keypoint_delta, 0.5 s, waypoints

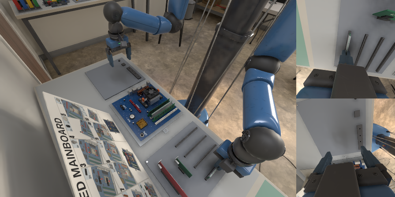R -134 429 595, 0 100 0, 79 0 62, 94. L 276 526 110, 0 100 -1, -62 0 78, 2. Base. Camera 556, 2 78 62, 100 -3 0

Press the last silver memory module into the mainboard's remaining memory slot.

R500500500 L494465507503500496497500503 B500500500
